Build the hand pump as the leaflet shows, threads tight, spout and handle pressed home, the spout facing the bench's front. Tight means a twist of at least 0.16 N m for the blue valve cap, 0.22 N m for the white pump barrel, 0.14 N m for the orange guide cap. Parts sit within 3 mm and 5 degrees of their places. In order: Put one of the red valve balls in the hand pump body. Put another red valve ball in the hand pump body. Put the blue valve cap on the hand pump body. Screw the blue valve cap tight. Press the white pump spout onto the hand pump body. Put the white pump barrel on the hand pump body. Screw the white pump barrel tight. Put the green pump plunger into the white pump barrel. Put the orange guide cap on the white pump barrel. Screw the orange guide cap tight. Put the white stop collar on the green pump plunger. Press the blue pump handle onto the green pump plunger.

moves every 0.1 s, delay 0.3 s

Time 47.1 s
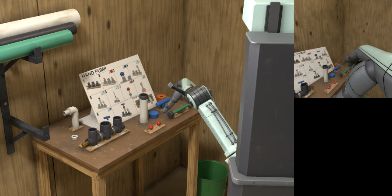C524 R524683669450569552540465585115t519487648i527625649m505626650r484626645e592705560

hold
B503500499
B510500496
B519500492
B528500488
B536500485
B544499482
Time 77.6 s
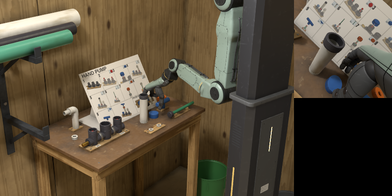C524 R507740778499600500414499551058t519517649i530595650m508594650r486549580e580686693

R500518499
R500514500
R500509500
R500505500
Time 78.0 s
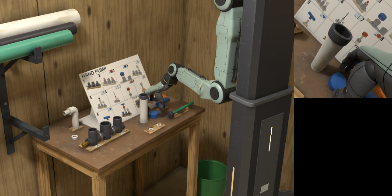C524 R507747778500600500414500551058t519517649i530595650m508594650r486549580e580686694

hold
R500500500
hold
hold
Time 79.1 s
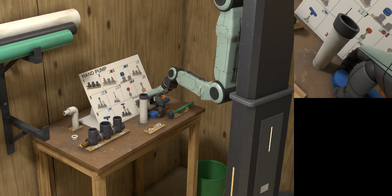C524 R507751778500600500414500551048t519523649i530591650m508591650r486549580e580686694

R500500500t503535490i499487497m499484495r500500497
R500498500t506552479i498477493m499475491r500500496
R500495500t506552478i497474492m499474490
R502487500500499500500t505548481i497474493m500475491r500500497
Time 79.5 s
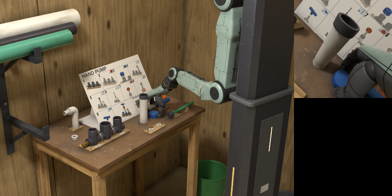C524 R507751778500600500414500551047t519523649i531588650m508590650r486549580e580686694

R506479498500497501500t505543484i497477494m500477492r500500497
R514471494499494501500t504537488i498481496m500481495r500500497
R521465490498491501500t503530491i498485497m500484496r500501497
R524463484497488501500t502523494i498488498m500488497r500501497
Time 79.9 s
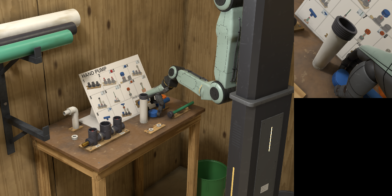C524 R507748778500600500414500551042t519527648i531588650m507589649r486549576e580686693

R524464477497486501500t502515497i498492499m500491498r500501497
R516466470498486501500t501510498i499494499m500493498r500501497
R505470464498486501500t501510499m500494499r500501497
R491476461498485501500t501514498i499493499m500492498r500501498
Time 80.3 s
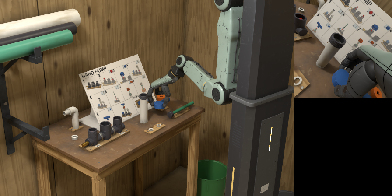C524 R516734773498600498408499539043t519527648i531588650m508589650r486549572e583686689

R480482460498485501500t502523495i499489498m500488497r500501499
R472488461499485501500t503527493i498487497m500487496
R466492463499484501500t503528493i498486497m500486496
R461496465499484501500t502526493i498487497
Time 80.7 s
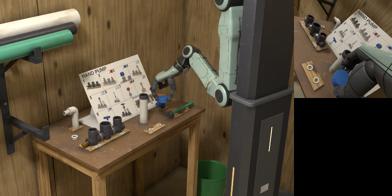C524 R518720758497600496402497518044t519525649i531588650m508589650r486551568e585686684

R459499467499484501500t502525494
R458501468500484501500t502524494i498488497m500487496
R456502470500484502500i498488498m500488497
R455503471500484502500
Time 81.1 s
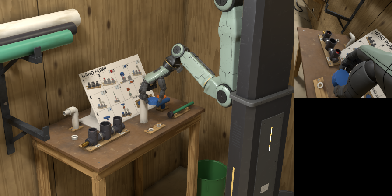C524 R504716741497600495400497495043t520526649i531587650m508588650r486551568e586686686

R455503472500484501500
R455504472500484501500
R454506473501483501500t502523495i499489498
R454507474501483501500t502522495m500488497
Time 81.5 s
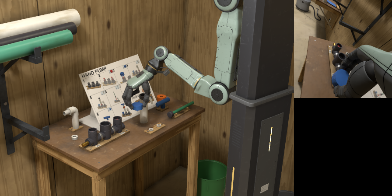C524 R485717728498600496405497470043t520526649i531588650m508589650r486551568e579686694

R454507474501484501500t502521495m500489497
R453507475501484501500
R453508476501483501500t502520496i498490498
R456510477501484501500
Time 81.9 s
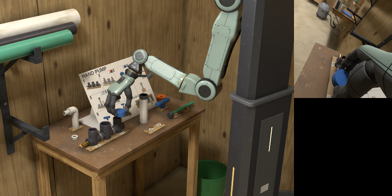C524 R465720716499600497415498447043t520526649i531588650m508589650r486551568e563684701

R460511479501486500500
R471509485501489500500
R483505491501493501500
R492502495
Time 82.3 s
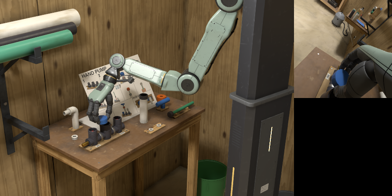C524 R445724706500600499431499428043t520526649i531588650m508589650r486551568e543677704

hold
R500500500
hold
hold
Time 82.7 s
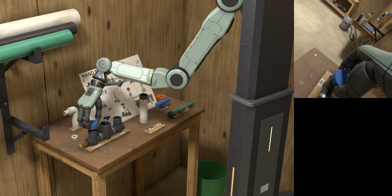C524 R437727701500600501440501420043t520526649i531588650m508589650r486551568e533673705

R500501501500500499500
R501502501500500498500
R501503501
R500505501500500499500
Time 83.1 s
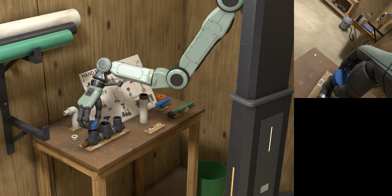C524 R436727701500600501440500420043t520526649i531588650m508589650r486551568e534673705

R500506501
R500506500
R501507500500500501500
R501508500
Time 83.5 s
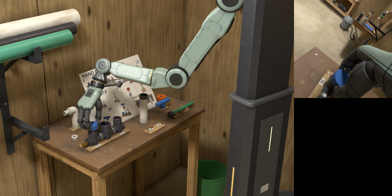C524 R437728702502600501440502420043t520526649i531588650m508589650r486551568e533672705

R501507500499500502500
R500504500499501502500
R500502500500505501500
R500503500501512500500
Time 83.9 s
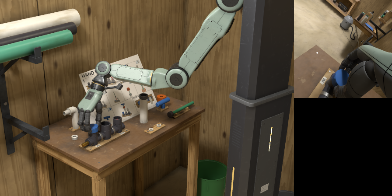C524 R437732702502600501440501420043t520526649i531588650m508589650r486551568e533672705

R500503500500522500500
R500503500500531500500t500521495
R500502499500533500500
R500502499500532500500
